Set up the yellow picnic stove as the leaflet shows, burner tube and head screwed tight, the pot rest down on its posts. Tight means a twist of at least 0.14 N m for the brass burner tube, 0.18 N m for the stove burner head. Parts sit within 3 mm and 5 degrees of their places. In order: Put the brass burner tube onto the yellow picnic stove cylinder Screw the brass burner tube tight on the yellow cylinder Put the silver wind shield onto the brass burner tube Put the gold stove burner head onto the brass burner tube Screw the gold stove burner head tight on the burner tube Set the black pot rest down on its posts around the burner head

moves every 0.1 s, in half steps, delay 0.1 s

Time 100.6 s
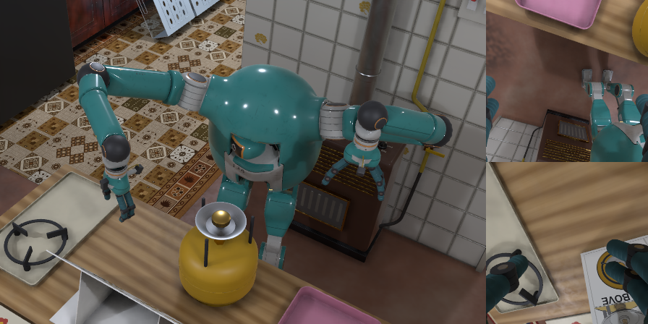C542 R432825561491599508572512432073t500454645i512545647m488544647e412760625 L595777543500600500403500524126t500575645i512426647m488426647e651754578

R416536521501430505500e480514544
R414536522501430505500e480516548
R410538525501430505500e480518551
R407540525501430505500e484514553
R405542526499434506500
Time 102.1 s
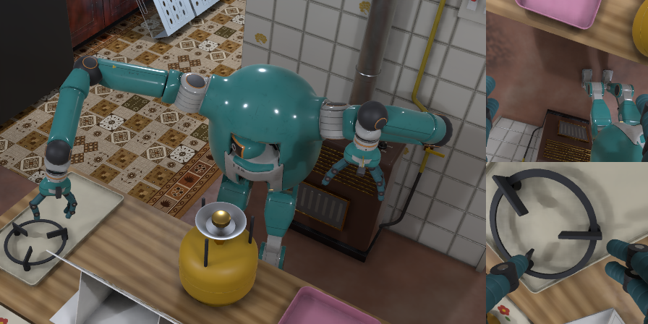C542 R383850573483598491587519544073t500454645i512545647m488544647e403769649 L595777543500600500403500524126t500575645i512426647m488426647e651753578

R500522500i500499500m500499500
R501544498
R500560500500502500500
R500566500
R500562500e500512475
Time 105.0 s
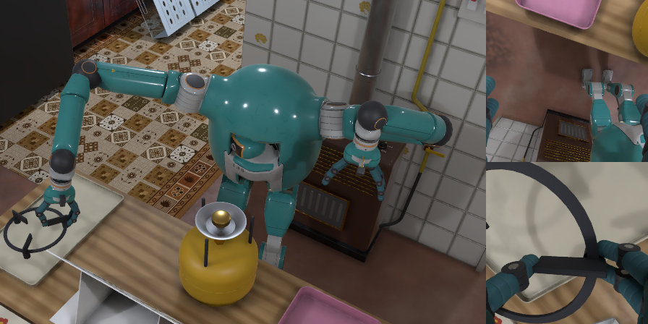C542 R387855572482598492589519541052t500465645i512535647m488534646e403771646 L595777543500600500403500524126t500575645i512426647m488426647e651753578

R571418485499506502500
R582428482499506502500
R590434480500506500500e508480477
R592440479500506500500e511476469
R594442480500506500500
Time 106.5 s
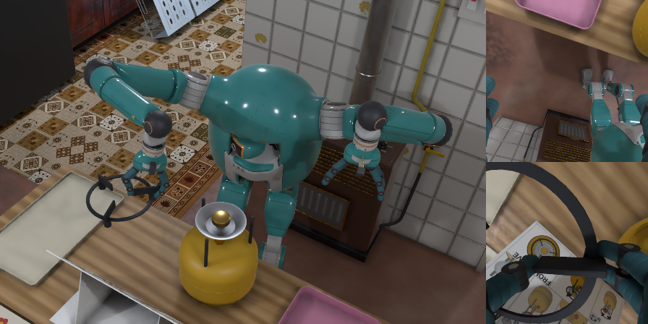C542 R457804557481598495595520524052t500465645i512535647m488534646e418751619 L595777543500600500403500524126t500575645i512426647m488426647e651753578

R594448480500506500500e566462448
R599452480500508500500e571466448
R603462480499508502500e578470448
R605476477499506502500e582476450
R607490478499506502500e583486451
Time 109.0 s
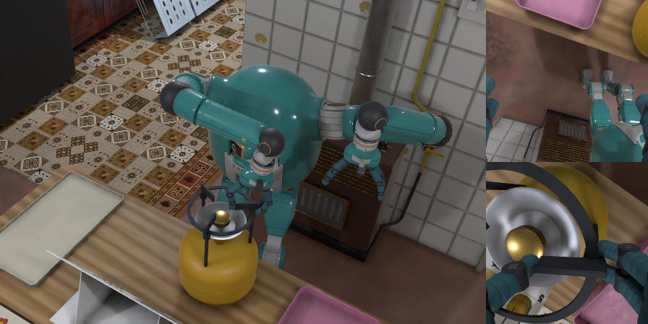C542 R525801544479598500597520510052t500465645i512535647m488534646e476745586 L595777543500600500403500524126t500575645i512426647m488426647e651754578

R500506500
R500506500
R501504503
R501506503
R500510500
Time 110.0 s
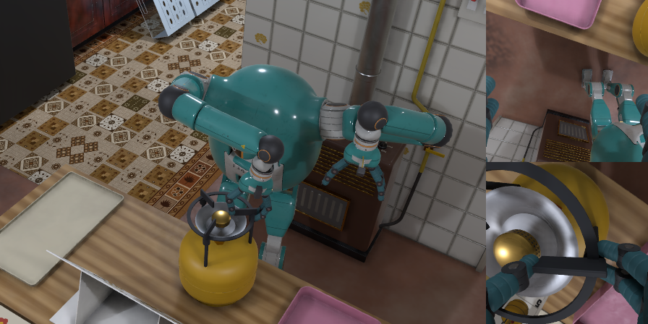C542 R525807544479598500597520510052t500465645i512535647m488534646e475747585 L595777543500600500403500524126t500575645i512426647m488426647e651754578

R500506500
hold
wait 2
R502500501t500512498i500490499m500491499
Rt500499500i500499500m500499500
R502498501t500499500i500501500m500501500
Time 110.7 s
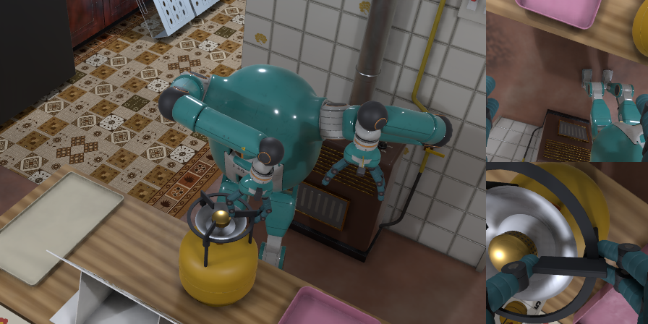C542 R525808544479598500597521510052t500465645i512535647m488534646e475748584 L595777543500600500403500524126t500575645i512426647m488426647e651754578

R502496501t500497500i500503500m500503500
R502496501t500497500i500504500m500504500
R502492501t500494500i500506500m500506500e504490505
R500484500i500504500
R500474500
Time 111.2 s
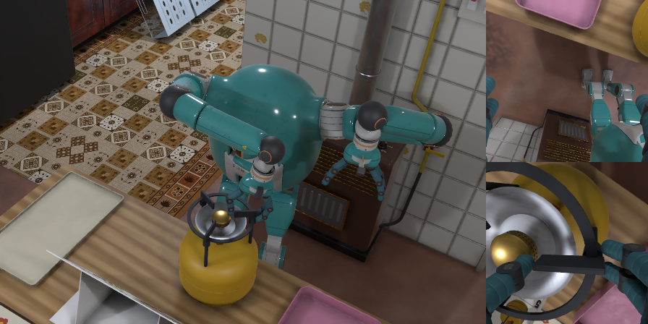C542 R526807544479598500597521510064t500459646i512541647m488540647e475747585 L595777543500600500403500524126t500575645i512426647m488426647e651753578

R499464502t500499500
R501454507
R504454525
R507458548
R510472568e483466525
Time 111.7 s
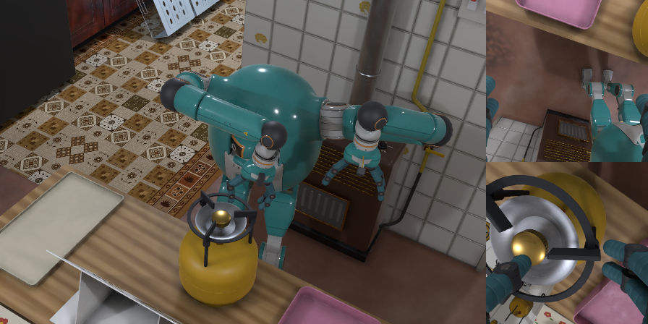C542 R526796547479598500597521510067t500457645i512542647m488541647e476743587 L595777543500600500403500524126t500575645i512426647m488426647e651753578

R511486578e481468526
R512492576e485474522
R512494569e487480518
R510494556e491484516
R506496542e493488512
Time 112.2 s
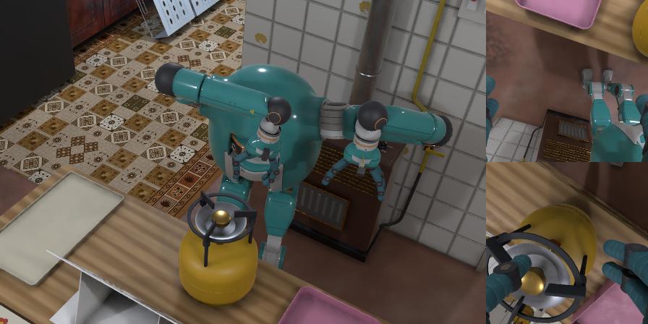C542 R529793567478598500597521510067t500457645i512542647m488542647e472735593 L595777543500600500403500524126t500575645i512426647m488426647e651753578

R504498525
hold
hold
hold
hold
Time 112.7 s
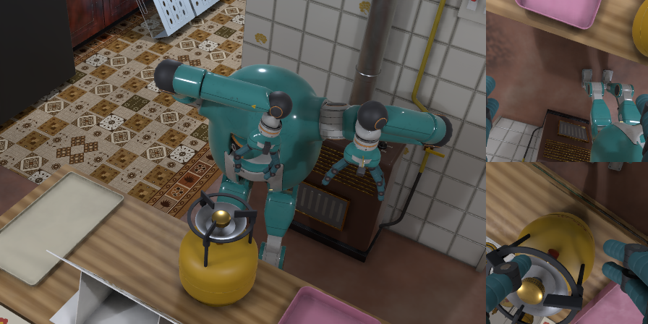C542 R530792571479598500597521510067t500457645i512542647m488542647e471733595 L595777543500600500403500524126t500575645i512426647m488426647e651754578

hold
hold
hold
hold
hold
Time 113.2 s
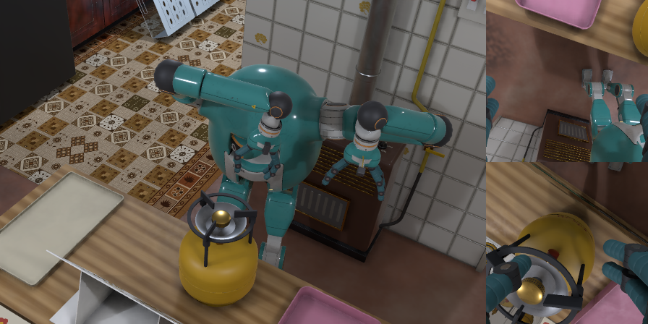C542 R530792571479598500597521510067t500457645i512542647m488542647e471733595 L595777543500600500403500524126t500575645i512426647m488426647e651754578

hold
hold
hold
hold
hold
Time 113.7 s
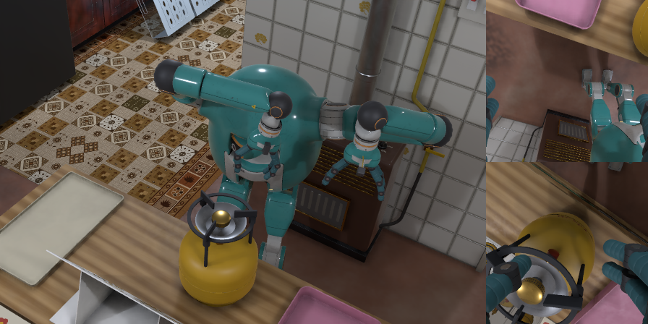C542 R530792571479598500597521510067t500457645i512542647m488542647e471733595 L595777543500600500403500524126t500575645i512426647m488426647e651754578

done
